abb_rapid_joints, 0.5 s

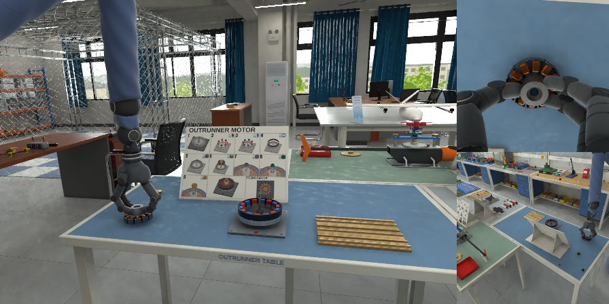R joints 0 129 -64 131 -20 1 53, 238 -701 23, 0 0 -100, 59 81 0, 29, tips 0 -27 159, 15 25 160, -15 25 161. Torso joints 657. Base. Camera -763 -633 441, 90 -36 -23, -38 -92 -4
MoveAbsJ [0.0,129.4,-64.3,131.0,-19.7,1.1,52.7], vmax, fine, tool0;
g_MoveTo 29.0;
Set_thumb [0.0,-26.7,158.5];
Set_index [15.2,24.6,160.3];
Set_middle [-15.2,24.8,160.5];
Set_torso [657.0];
Set_base [0.0,0.0,0.0];

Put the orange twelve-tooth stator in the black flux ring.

MoveAbsJ [4.5,140.1,-70.2,128.5,-17.6,13.7,47.5], vmax, fine, tool0;
g_MoveTo 14.3;
Set_thumb [0.0,-14.8,153.1];
Set_index [15.2,14.2,155.7];
Set_middle [-15.2,13.5,155.6];
Set_base [0.0,-0.1,0.0];
